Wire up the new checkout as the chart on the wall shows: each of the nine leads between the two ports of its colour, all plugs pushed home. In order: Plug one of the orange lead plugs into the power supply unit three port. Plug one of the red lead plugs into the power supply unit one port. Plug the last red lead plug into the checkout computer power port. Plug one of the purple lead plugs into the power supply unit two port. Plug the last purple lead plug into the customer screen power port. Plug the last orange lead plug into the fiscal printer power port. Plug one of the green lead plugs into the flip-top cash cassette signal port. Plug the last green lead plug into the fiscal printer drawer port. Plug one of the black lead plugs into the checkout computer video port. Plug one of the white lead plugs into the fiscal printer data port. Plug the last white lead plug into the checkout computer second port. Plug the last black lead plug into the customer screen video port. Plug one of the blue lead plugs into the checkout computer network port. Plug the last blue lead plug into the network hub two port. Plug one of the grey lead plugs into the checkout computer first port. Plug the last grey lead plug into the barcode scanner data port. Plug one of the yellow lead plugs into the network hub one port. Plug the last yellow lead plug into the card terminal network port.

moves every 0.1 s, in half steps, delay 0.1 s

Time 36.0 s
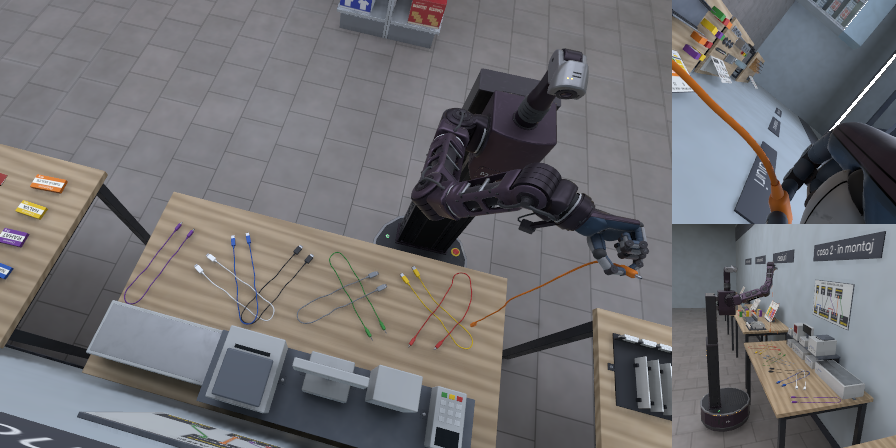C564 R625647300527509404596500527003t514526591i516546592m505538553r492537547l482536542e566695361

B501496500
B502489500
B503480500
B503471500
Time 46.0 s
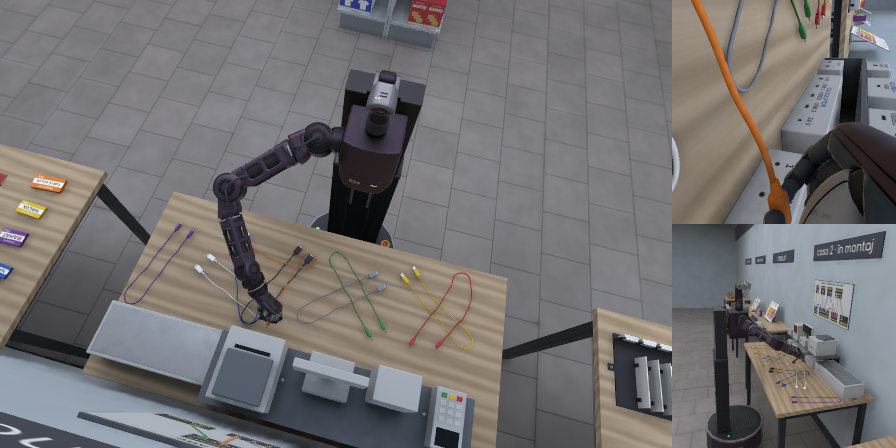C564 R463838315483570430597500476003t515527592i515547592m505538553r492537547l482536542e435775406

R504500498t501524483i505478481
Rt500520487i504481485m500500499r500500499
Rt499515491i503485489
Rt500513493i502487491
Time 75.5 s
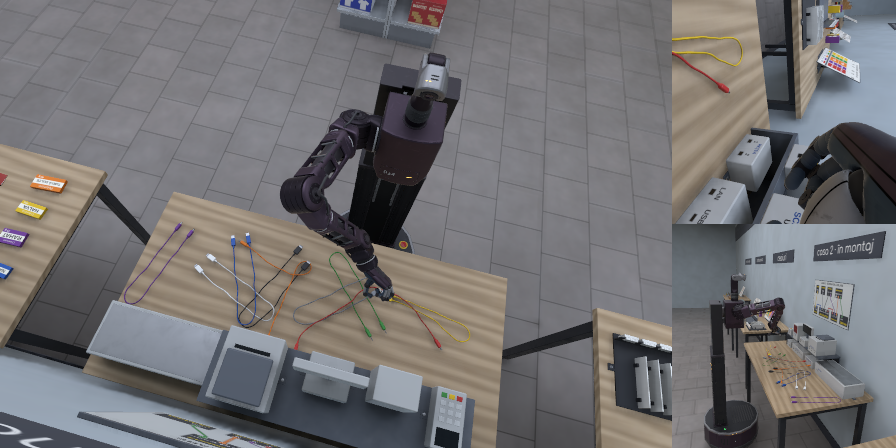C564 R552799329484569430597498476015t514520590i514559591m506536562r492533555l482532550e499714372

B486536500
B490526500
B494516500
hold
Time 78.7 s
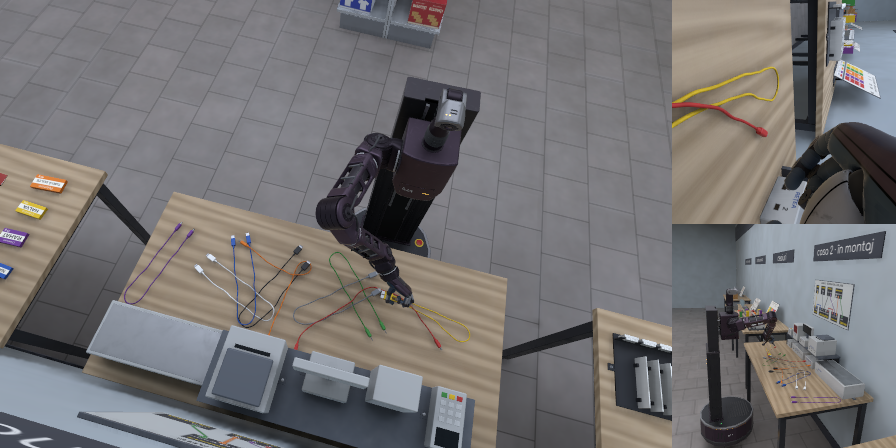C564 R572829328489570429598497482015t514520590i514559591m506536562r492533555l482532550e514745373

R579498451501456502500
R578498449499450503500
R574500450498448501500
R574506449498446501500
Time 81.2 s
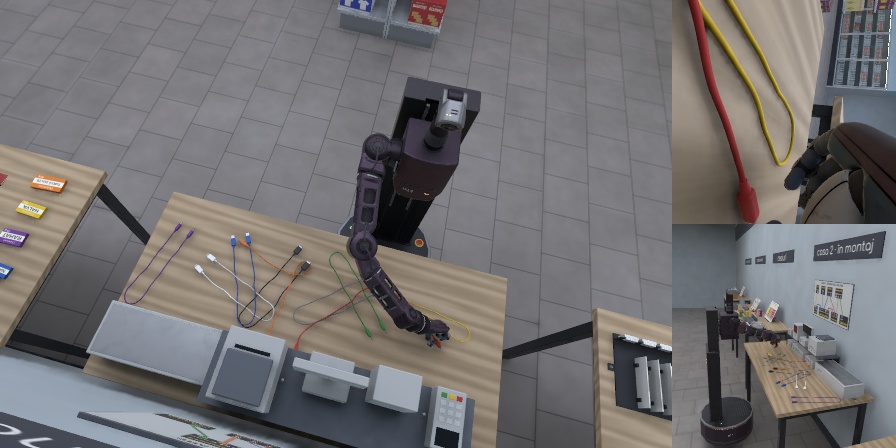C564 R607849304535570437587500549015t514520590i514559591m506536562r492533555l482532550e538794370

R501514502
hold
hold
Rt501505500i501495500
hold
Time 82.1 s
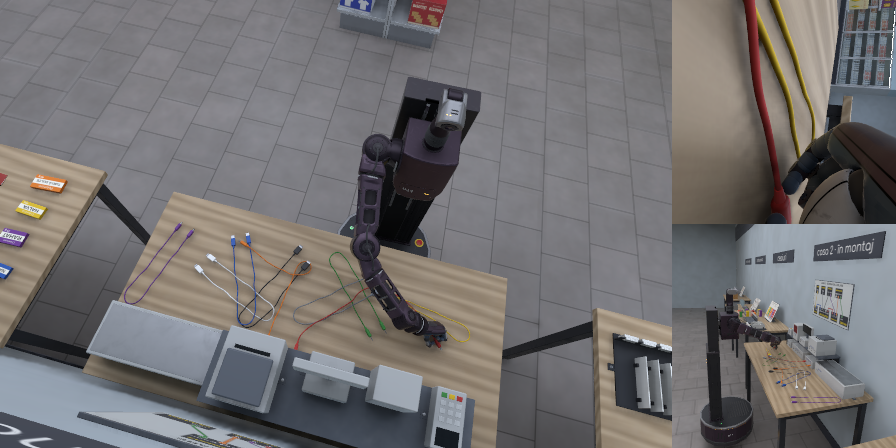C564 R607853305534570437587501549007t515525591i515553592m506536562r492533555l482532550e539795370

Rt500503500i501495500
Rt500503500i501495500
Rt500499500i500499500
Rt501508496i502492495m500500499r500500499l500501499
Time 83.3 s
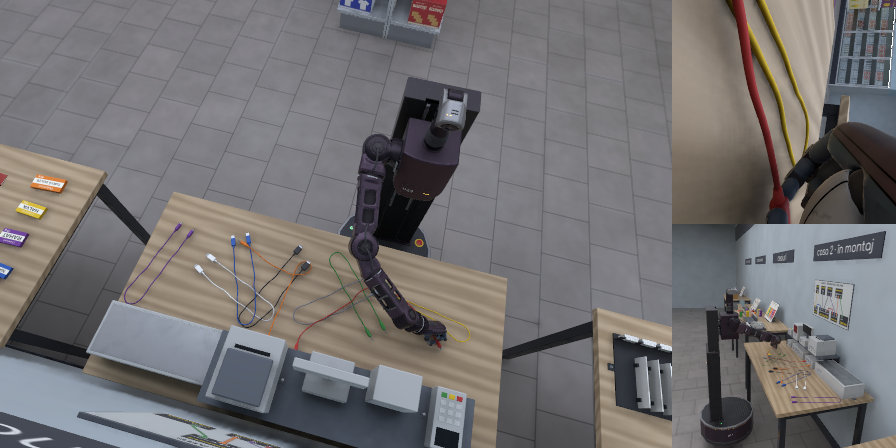C564 R607847305535569436588501548002t515528591i515548592m506536556r492533551l482533546e535792369

R489390520491504495500m500500498r500500498l500501498
R482380529489504494500e422404497
R475378537486506493500
R467382545486506493500m500501499r500501499l500501499
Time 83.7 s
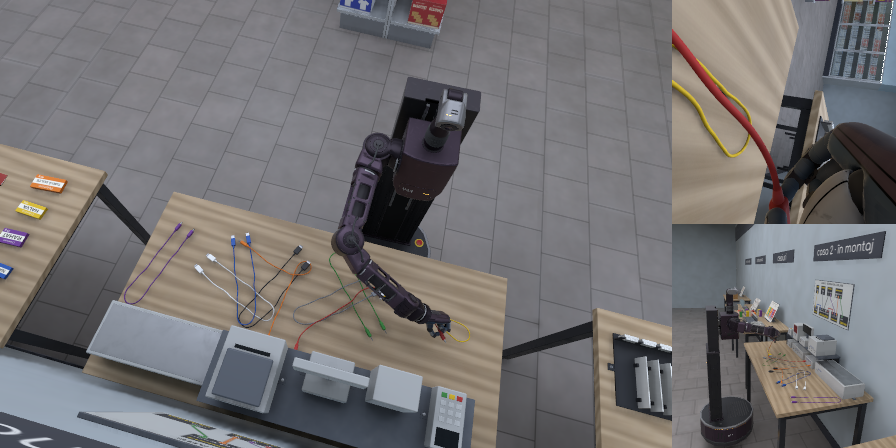C564 R603824310534562430590501544002t515528591i515547592m506536554r492533549l482534544e520774368

R462386549488506492500
R459386552489506494500
R459388552487506495500
R460388554487506495500r499501499
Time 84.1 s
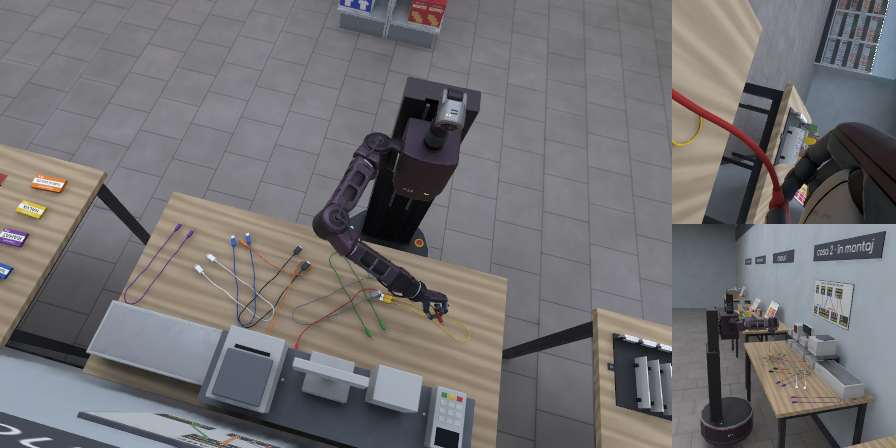C564 R595802319534554423592500540002t515528591i515547592m506537553r492534548l482534543e508750375

R458390555487506495500
R454392555487506495500e454414574
R449396555487506495500e447432584
R438406557489506496500
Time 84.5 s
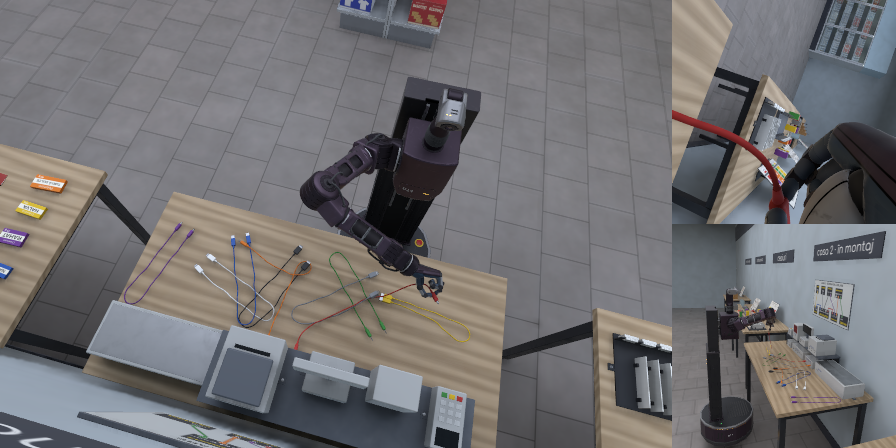C564 R583778332532544416594500535002t515528591i515547592m506537553r491535547l482535543e498731389

R426416560490506498500
R412436564493504499500
R402452566493504499500
R393466566496504500500
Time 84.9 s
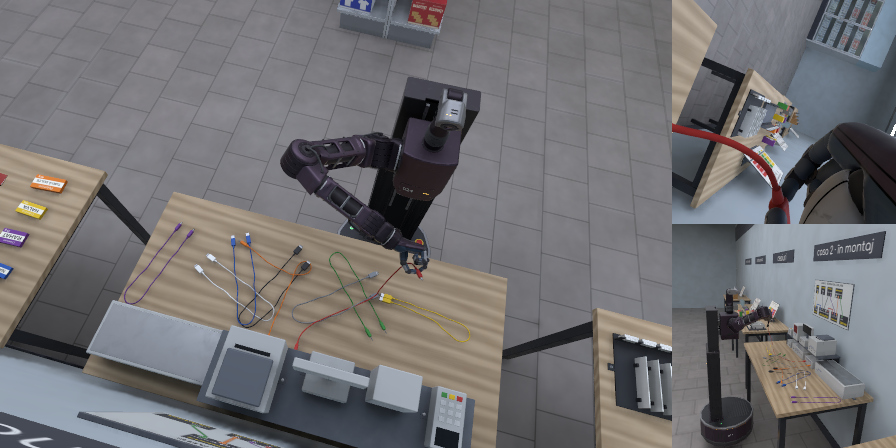C564 R568766343530539413595500533002t516528591i515547592m506537553r491535547l482535543e482731412

R393474564496506500500e428584631
R391480565496506500500e446594632
R393480564496504500500e462600630
R389486561498504501500
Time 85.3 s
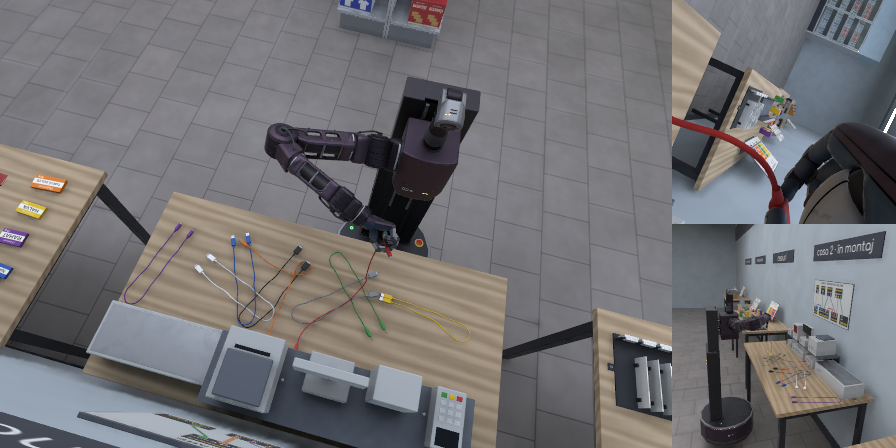C564 R546761356527536411596500529002t516528591i515547592m506537553r491535547l482535543e471749438

R389496555498506501500
R404532530503510501500
R428570500508514503500
R464598468513520505500
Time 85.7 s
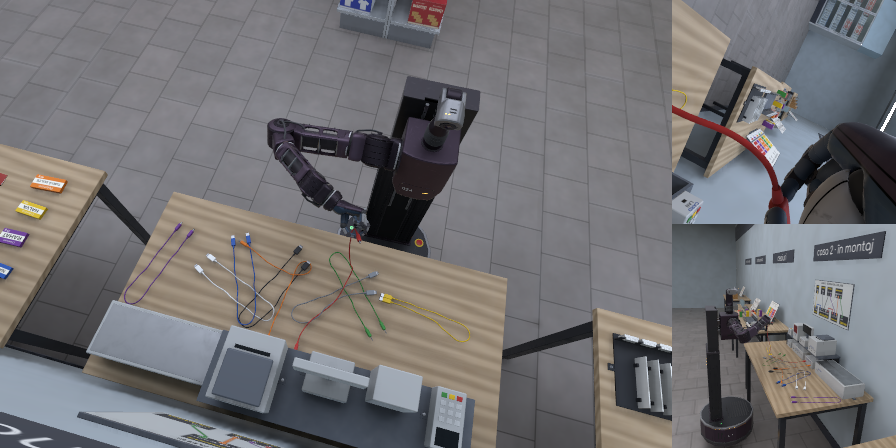C564 R527767363522537410597499523002t516528591i515547592m506537553r491535547l482535543e471765454

R493608449517522504500
R510610437519524503500
R512610432519524503500
R508606427519524503500e497474408
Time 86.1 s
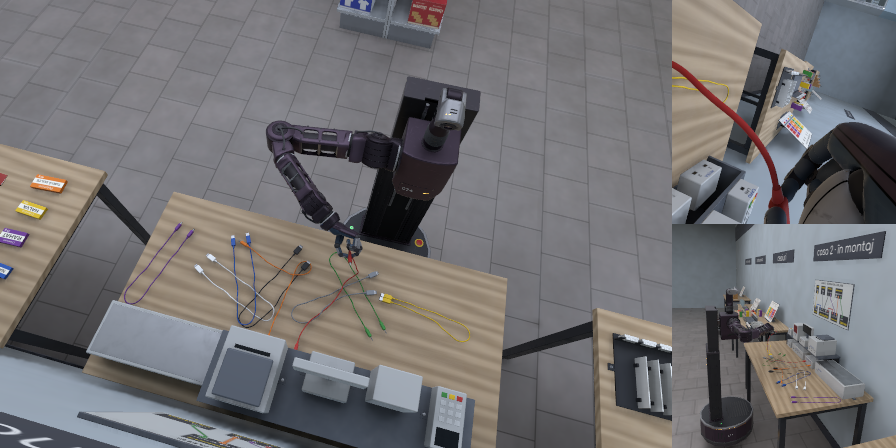C564 R526789352507548412600499508002t516528591i515547592m506537553r491535547l482535543e469761445

R502602423519522503500e501488402
R496598419518522501500e508508398
R489594413517524499500e514522400
R483590409519524498500e519530403
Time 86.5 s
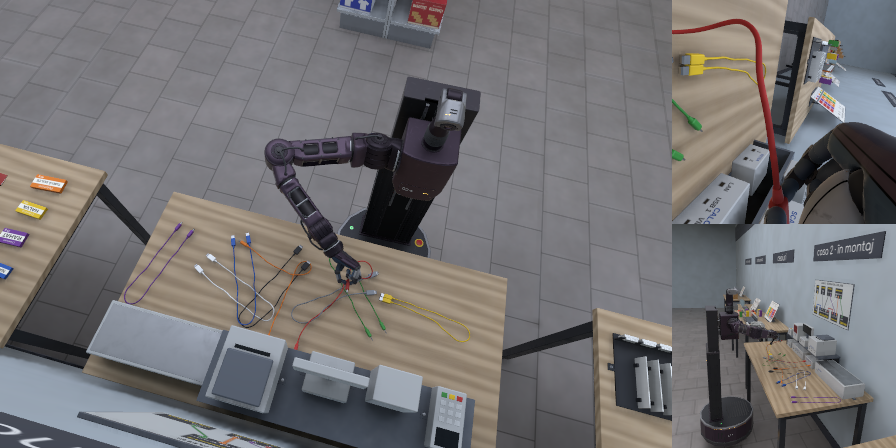C564 R525809336494558419600500493002t516528591i515547592m506537553r491535547l482535543e471761425

R479586407519524498500
R476584404517522499500
R475580402513520499500
R473572398509514500500
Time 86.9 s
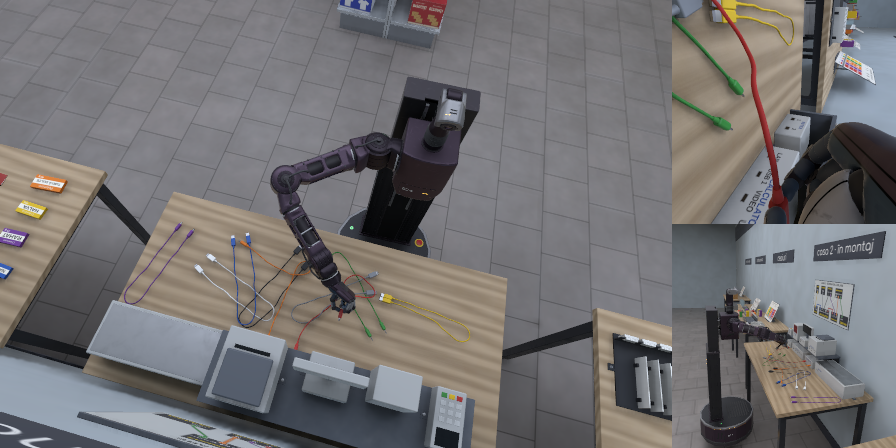C564 R520828315483568429597500477002t516528591i515547592m506537553r491535547l482535543e477766406

R475564402504508500500
R478554418
R482538438t501524483i506478480r500501499
R492520466
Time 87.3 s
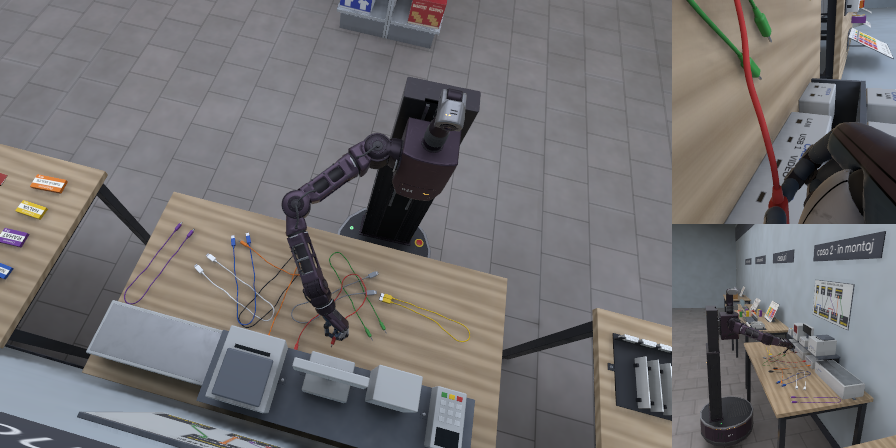C564 R515837301482570430597500475002t516528591i515547592m506537553r491535547l482535543e486783396

hold
R502500499
hold
hold
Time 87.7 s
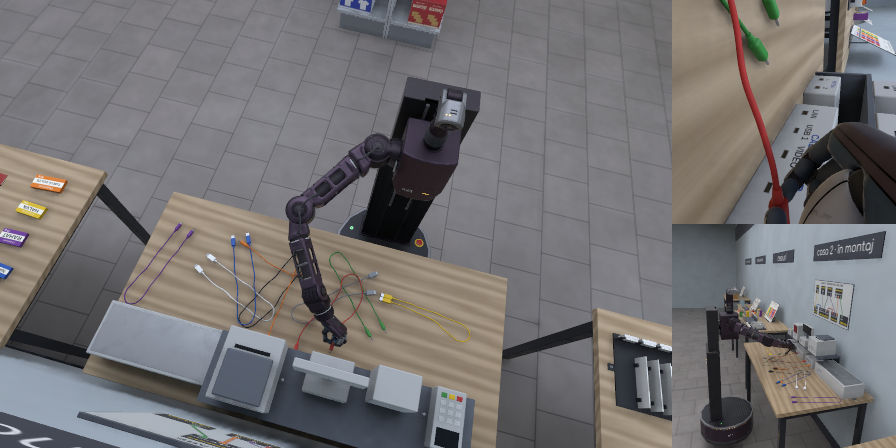C564 R515838300482569430597500475002t516528591i515547592m506537553r491536547l482535543e487784395

R500514496500498500500
R499530494500494500500
R498540490500492500500
R496538486500492500500
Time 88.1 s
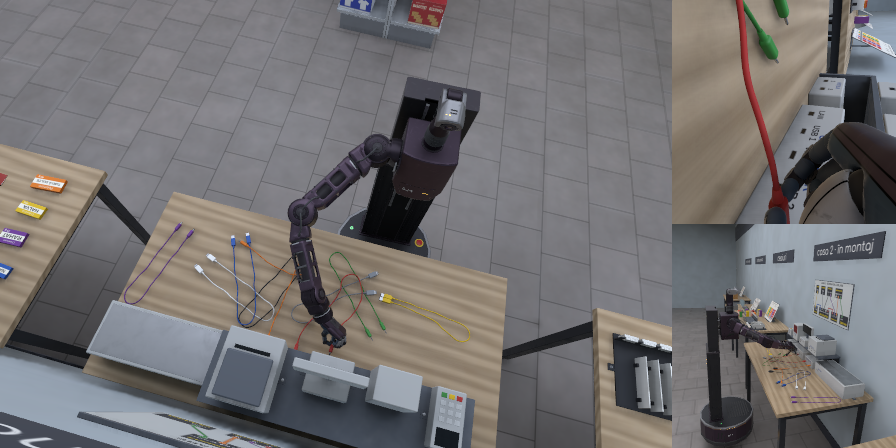C564 R515843298484569430598500478002t516528591i515547592m506537553r491536547l482535543e490790394

R497528482
R498516481
R498504486
R498500490
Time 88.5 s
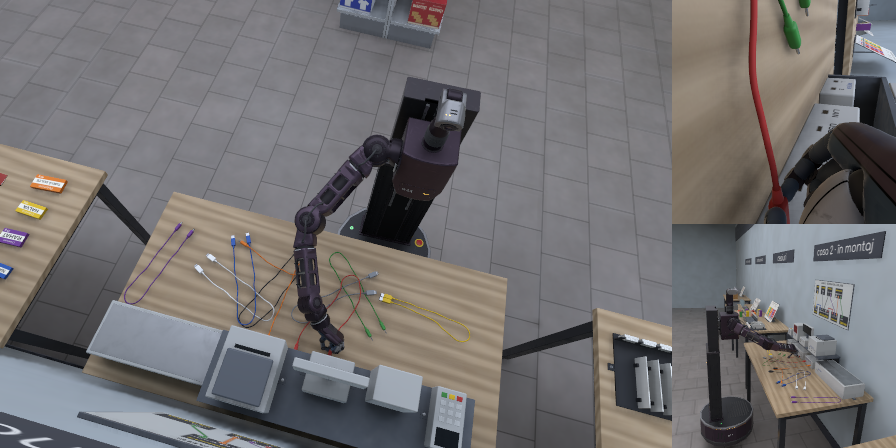C564 R514847294486569429598500481002t516528591i515547592m506537553r491536547l482535543e496794391

R499498492
R499498494
R499496492
R497496493
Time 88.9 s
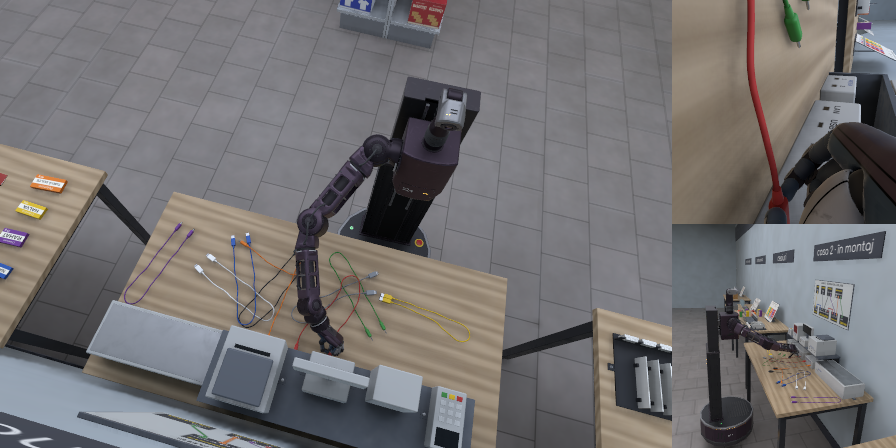C564 R513847293486570429598500481002t516528591i515547592m506537553r491536547l482535543e497795389

R496496491
R496498491
R496498491
hold
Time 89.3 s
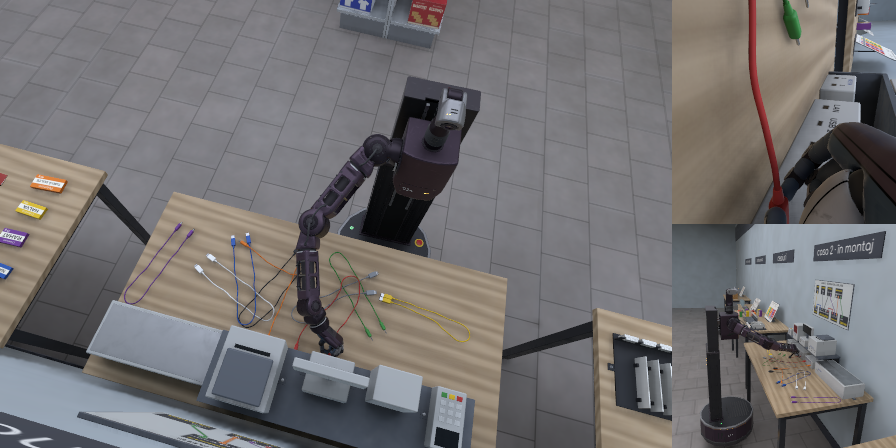C564 R513847293486570429598500481002t516528591i515547592m506537553r491536547l482535543e498795389

hold
R495498489
R494498487
R493498483
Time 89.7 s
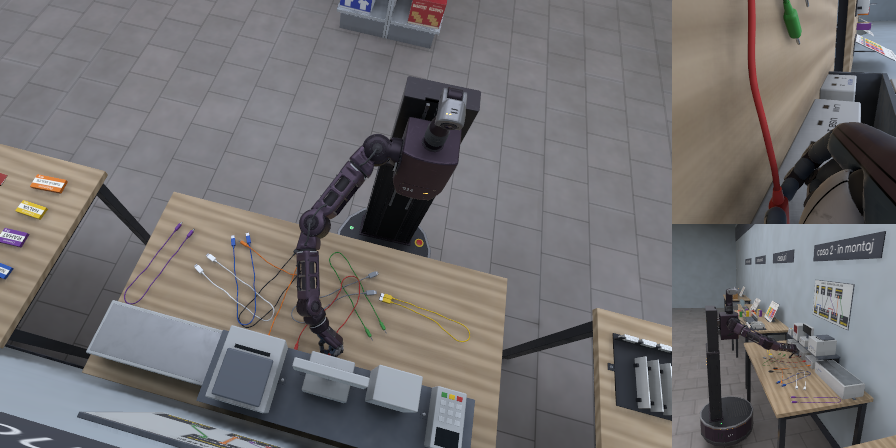C564 R513847292487570430598500481002t516528591i516548592m506537553r491536547l482535543e499795388

R492500482
R494500481
R493498483t500523483r500501500l500501500
hold
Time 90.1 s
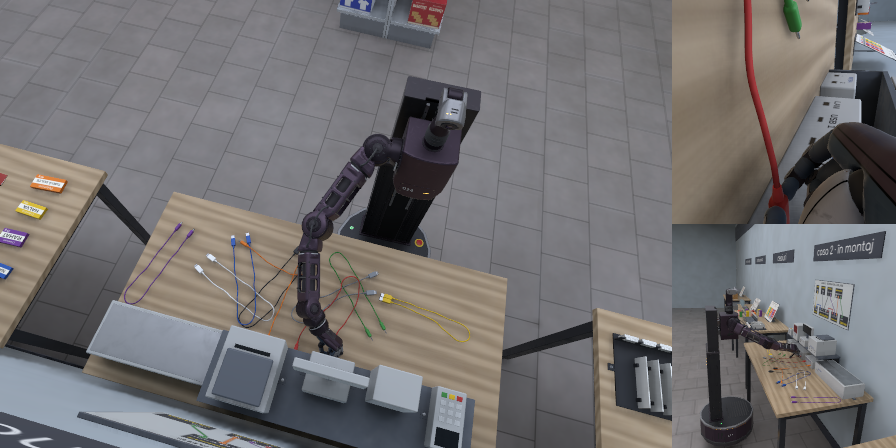C564 R513847291487570430598500481002t517528590i516548592m506537553r491536547l482535543e501795386

Rt502524483i506477482
R494498485
hold
hold
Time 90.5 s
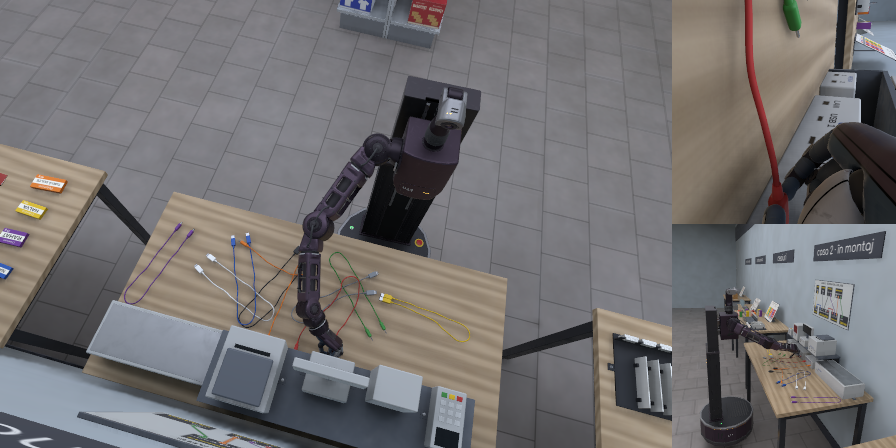C564 R513847291487570429598500481002t518528590i515548592m506537553r491536547l482536543e501795386

R498498496t500520488i504481486
R502498504t500508496i502491496
R502500506t500499500i500501500
Rt500497500i499503500
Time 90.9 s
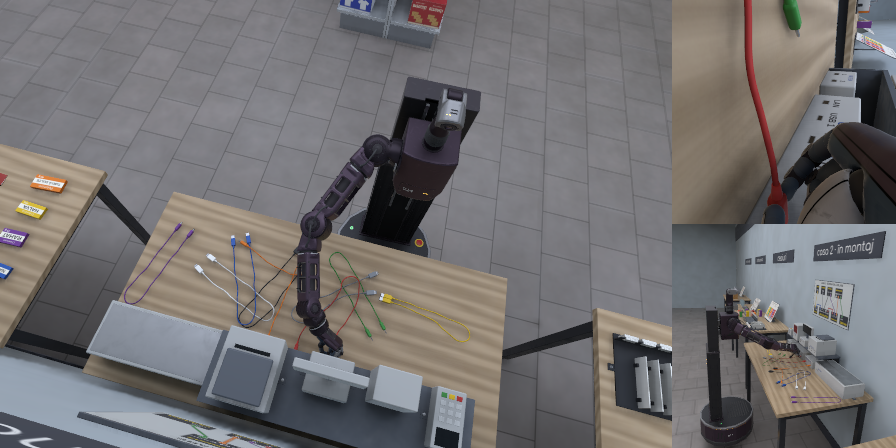C564 R513847291486569429598500480002t518528590i516548592m506537553r491536547l482536543e499795388

Rt500495500i499505500
R502494506t498490500i498511499m500499504r500500502l500500502
R506474524t497493501m500499506r500498505l501498504e462476523
R510452548t497497500i499506499m500499506r500499503l501497504e432454545
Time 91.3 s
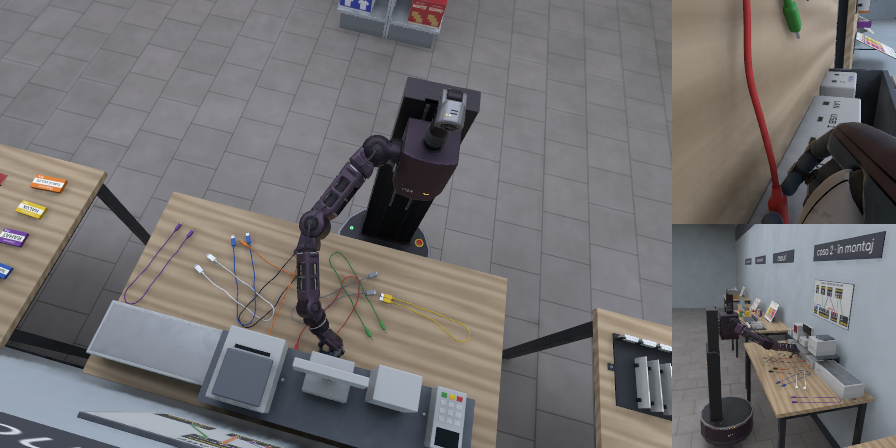C564 R513846293486569429598500480015t516520590i514558592m506536556r491536549l482535545e497793389

R519436583i500501500m500500505r500498505l501498504
R527436608r500500503l500500502
R533446621t499500500m499500503l500500502
R536460624502498499500r500500502e445416569
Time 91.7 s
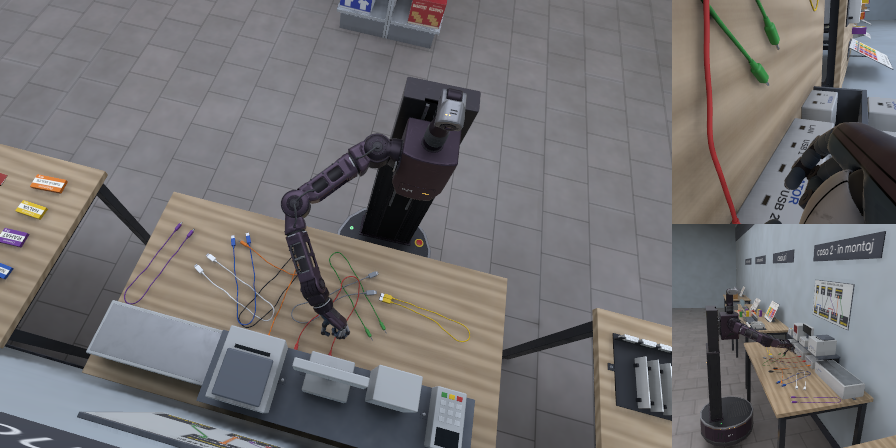C564 R517834311485569429598500480015t515520590i514559591m506536561r492535553l482533548e480779404

R536472618l500500501e458436568
R535478607501498497500l500500501e467482575
R532482595
R526484580r500500501
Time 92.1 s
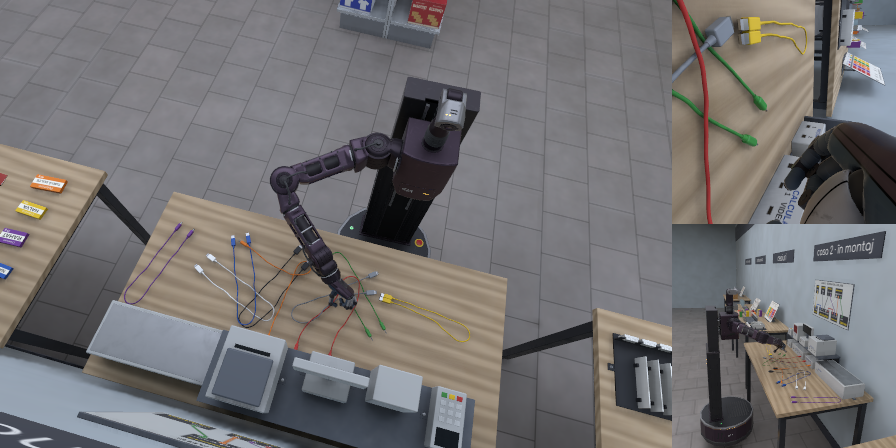C564 R523830333486569429598499480015t514520590i514559591m505536563r492534555l482533550e473773418

R521488565
R514494538
hold
hold
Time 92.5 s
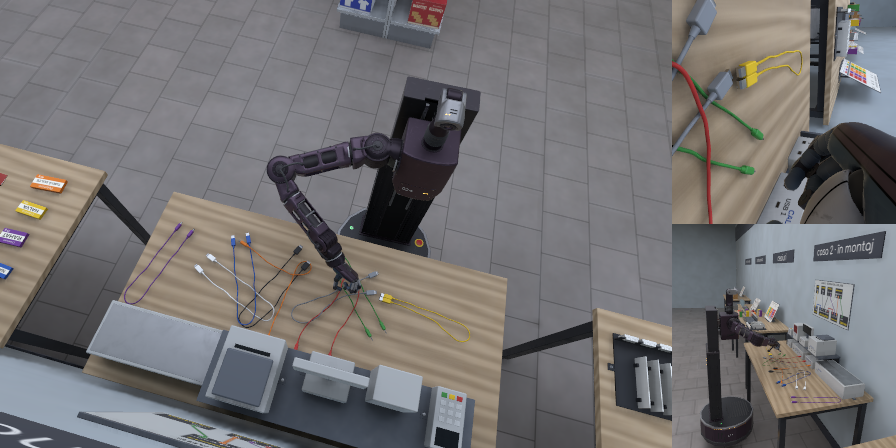C564 R525828341486569429598499481015t514520590i514559591m505536563r492534555l482533550e471774426

hold
R502498499
hold
R503490501e500490500
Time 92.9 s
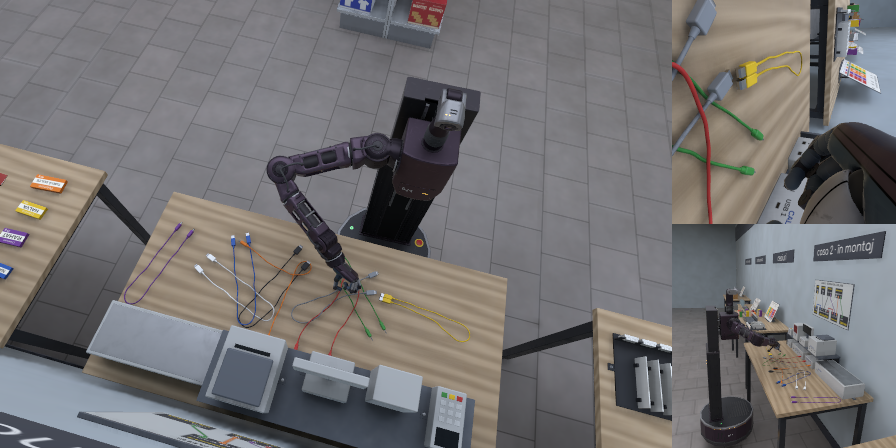C564 R525828341487569429598499481015t514520590i514559591m505536563r492534555l482533550e471774425

R503478501e500476500
R503462501e500462500
R503450501e499456503
R503450501e499456503
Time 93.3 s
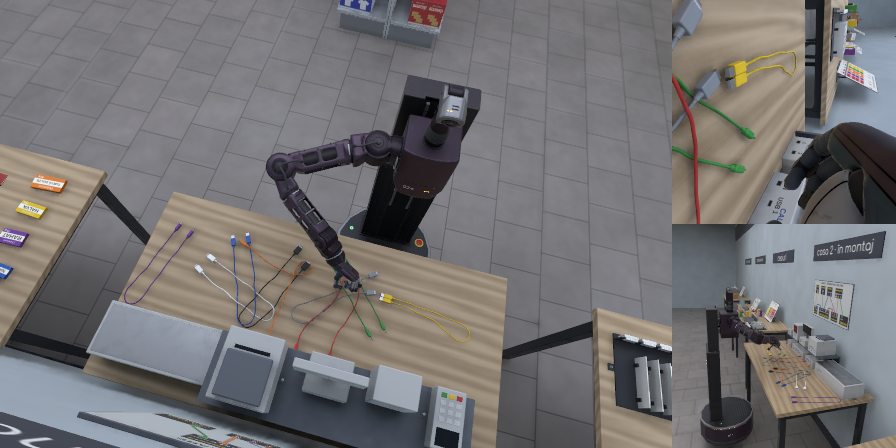C564 R525821341487569429598499481015t514520590i514559591m505536563r492534555l482533550e471768426

R502458499e501460502
R502458499e500458500
R502458499e500460500
R503464501e501464502
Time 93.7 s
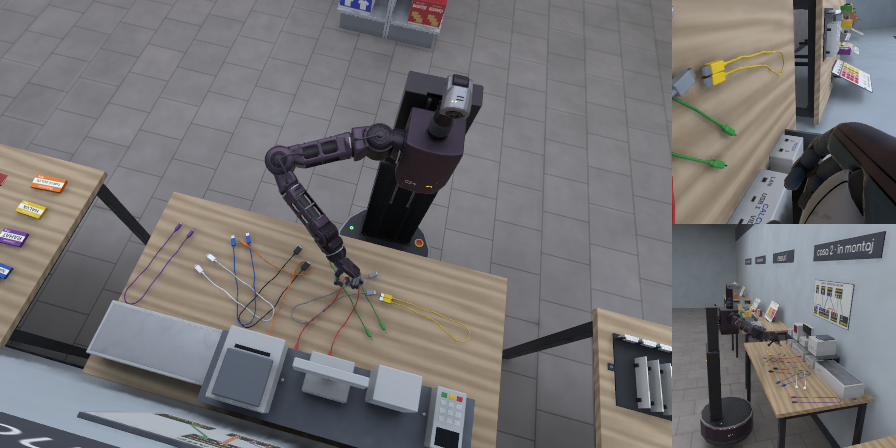C564 R525812341487569429598499481015t514520590i514559591m505536563r492534555l482533550e471759426

R503462501e501462502
R503454501e499452503
R503452501e500452500
R503458501e500456500
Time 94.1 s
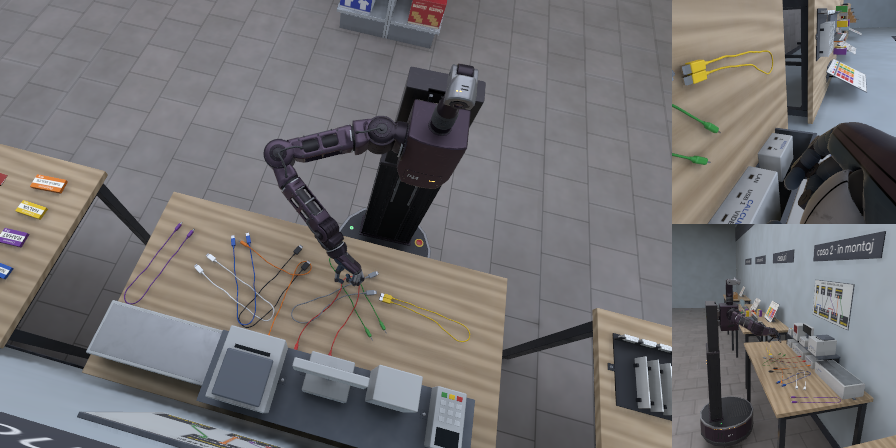C564 R525804341487569429598499481015t514520590i514559591m505536563r492534555l482533550e471751426

R503460501e503458501
R502468499e502460499
R502480499
R504494500
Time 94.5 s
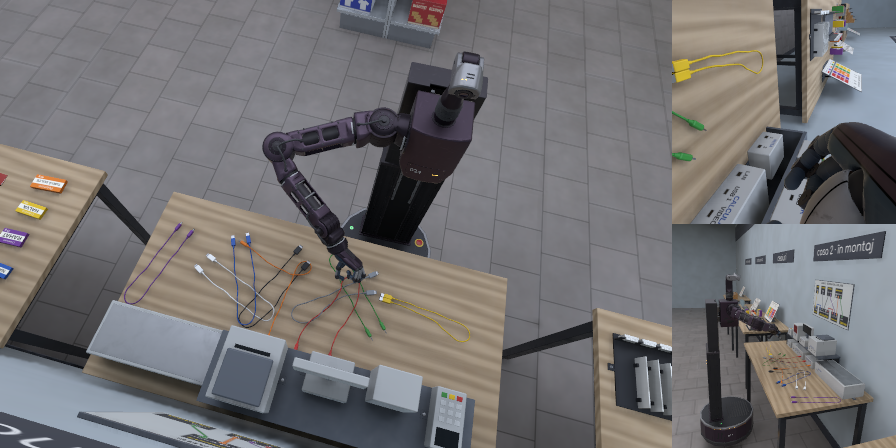C564 R525798341487569429598499481015t514520590i514559591m505536563r492534555l482533550e471743425

hold
R503498501
hold
hold
B501499500
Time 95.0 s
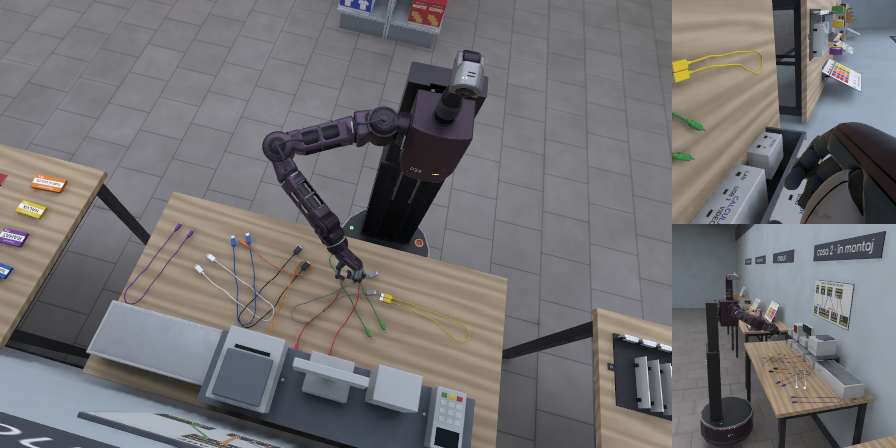C564 R525798341487569429598499481015t514520590i514559591m505536563r492534555l482533550e471744425

B507492500
B517482500
B528472500
B535464500
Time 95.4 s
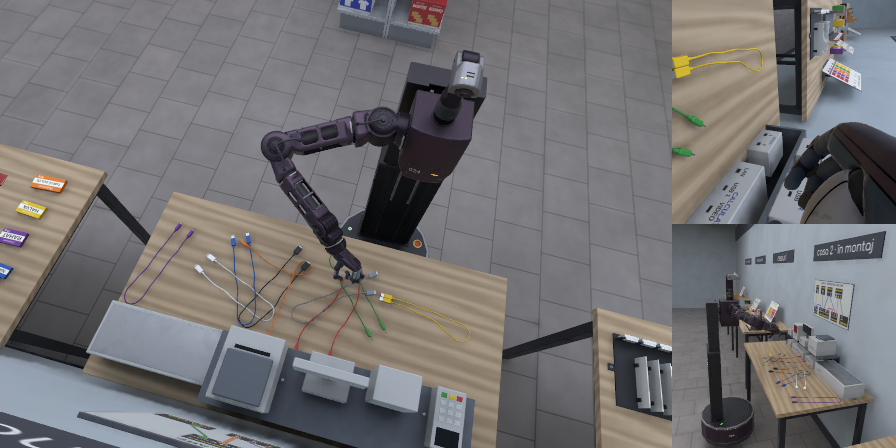C564 R520797339486569429598500481015t514520590i514559591m505536563r492534555l482533550e463744421

B539459500
B540458500
B537462500
R507498501 B531469500
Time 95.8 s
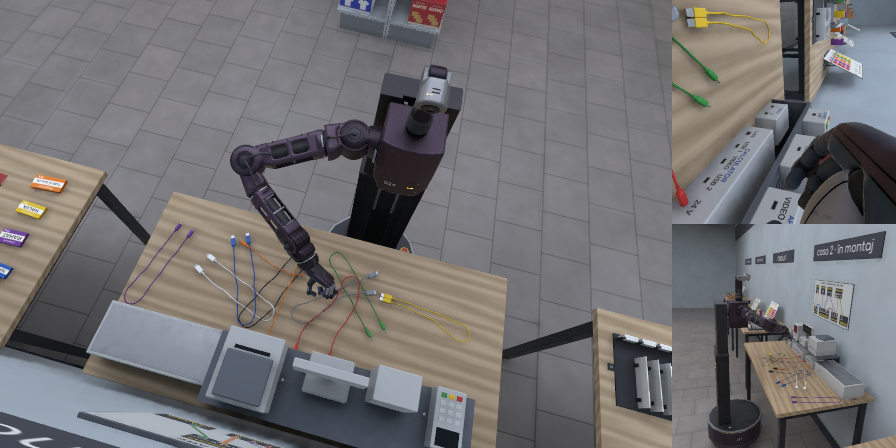C564 R496798324487570429598499481015t514520590i514559591m505536563r492534555l482533550e443744408

B523477500
B512488500
hold
hold
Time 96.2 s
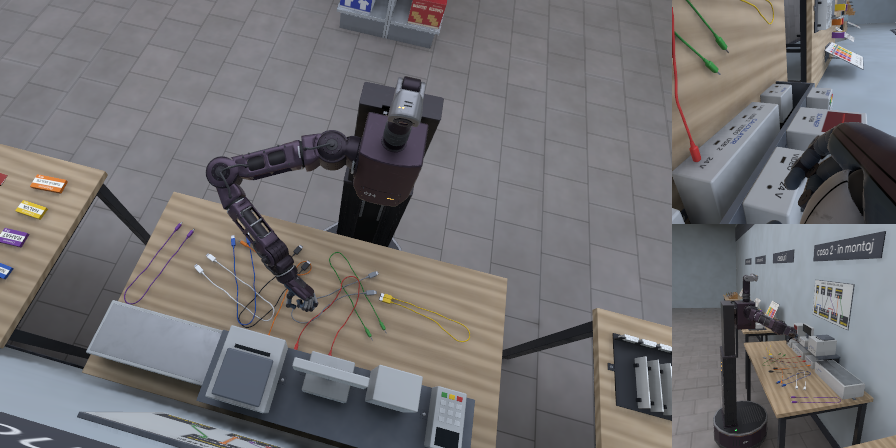C564 R488798318487570430598499481015t514520590i514559591m505536563r492534555l482533550e435744403

hold
hold
hold
hold
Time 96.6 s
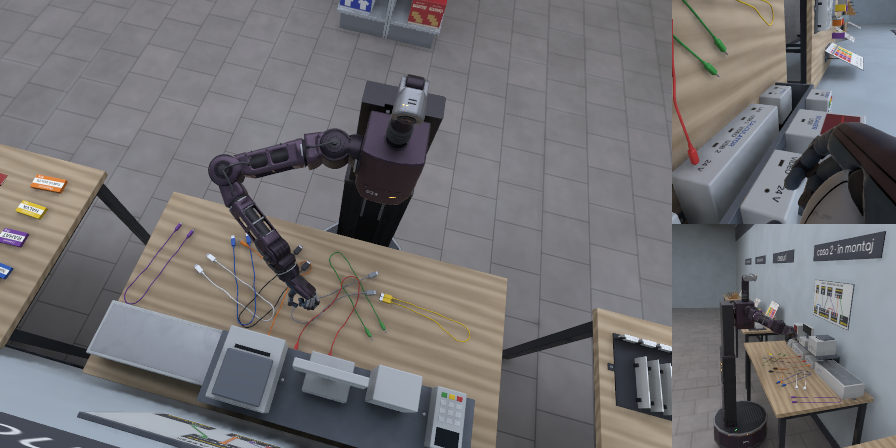C564 R489798319487569429598499481015t514520590i514559591m505536563r492534555l482533550e436744404

hold
hold
hold
hold
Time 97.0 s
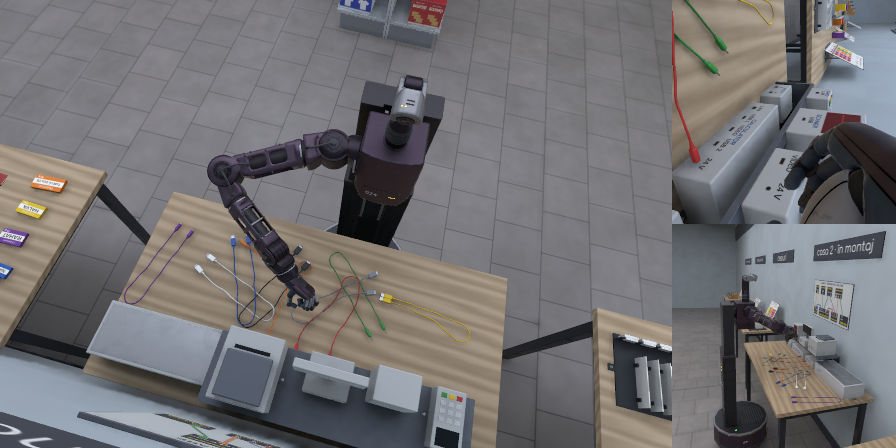C564 R489798319487569429598499481015t514520590i514559591m505536563r492534555l482533550e436744404

R499500503499502498500
R480506519499510492500
R459512537500516485500
R452514545498520481500
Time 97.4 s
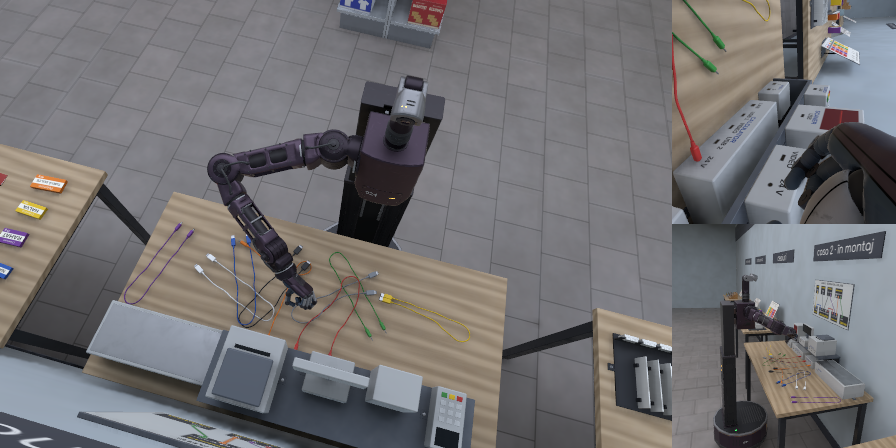C564 R485799323486570430597494475015t514520590i514559591m505536563r492534555l482533550e435744409

R458512540498522481500
R463514536498522481500
R465512530499520483500
R472510525500518485500
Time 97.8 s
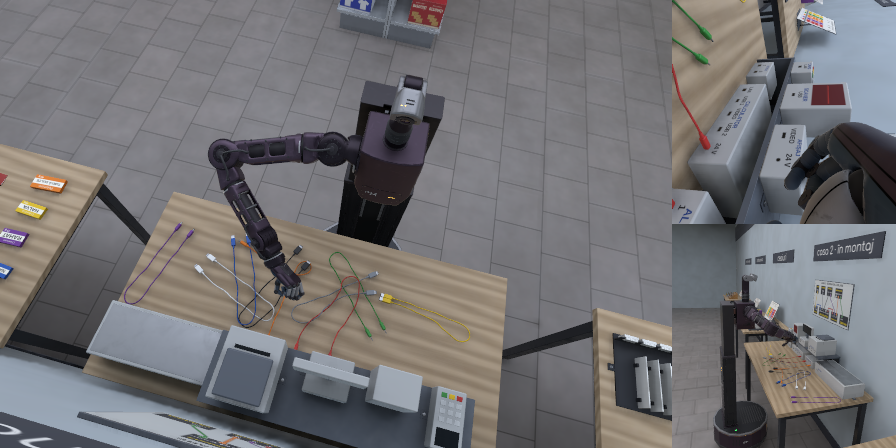C564 R477801330485571431590482461015t514520590i514559591m505536563r492534555l482533550e434745421

R478508520499516487500
R482508519499514487500
R481506517500512489500
R481506517500512489500
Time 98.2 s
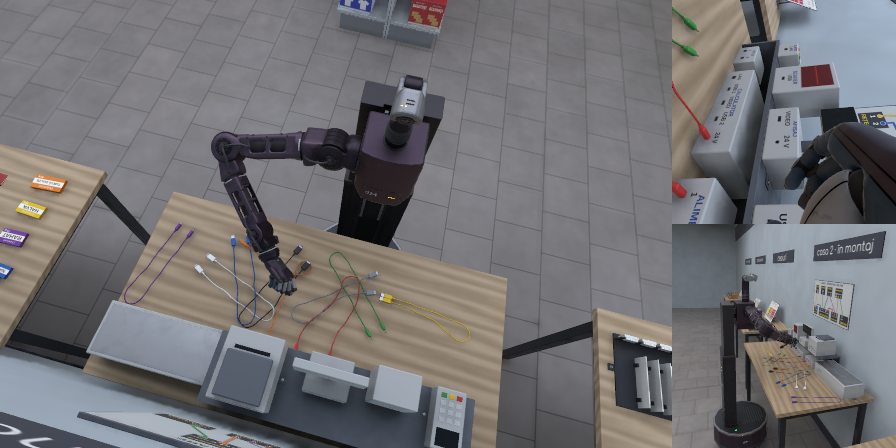C564 R472803334485572432584474453015t514520590i514559591m505536563r492534555l482533550e435747428

R481506517500514489500
R475510522497520484500
R464512528498528479500
R455514537498534475500
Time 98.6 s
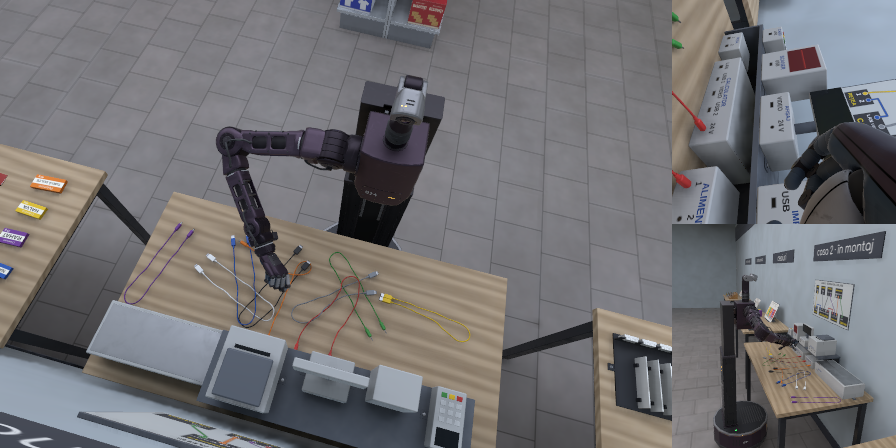C564 R467805338485573434574464443015t514520590i514559591m505536563r492534555l482533550e438753438

R449514544498540470500
R446516547496544467500
R446516547496546465500
R446516545496548465500
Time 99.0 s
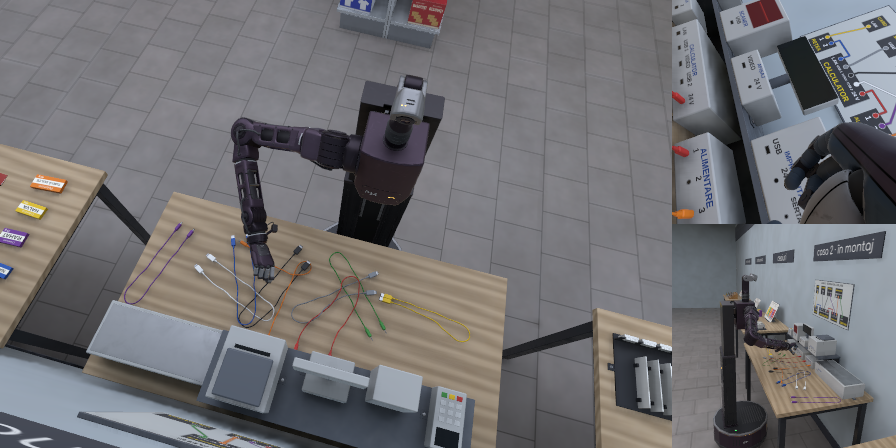C564 R456808348483576437545449427015t514520590i514559591m505536563r492534555l482533550e448762453

R447518545496548465500
R449518544494548466500
R451516543494550466500
R450516541494550466500
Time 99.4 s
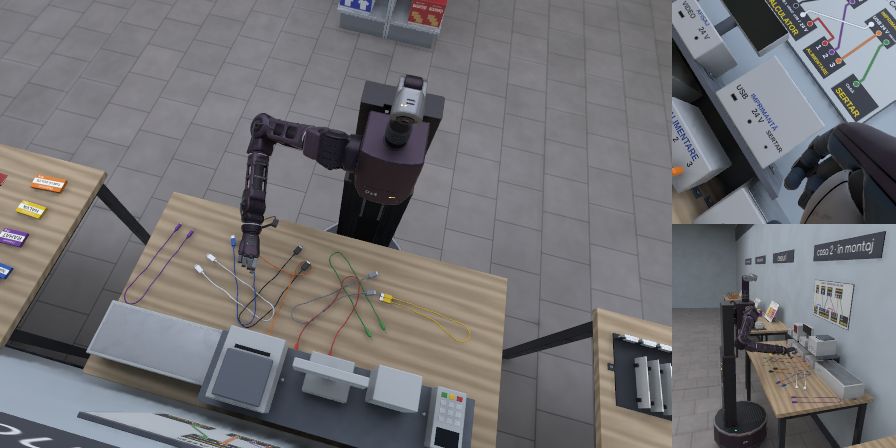C564 R445811357481578440505440420015t514520590i514559591m505536563r492534555l482533550e461771464

R450516541494550466500
R450516541495550467500
R450516541495550467500e563544510
R449514539495550467500
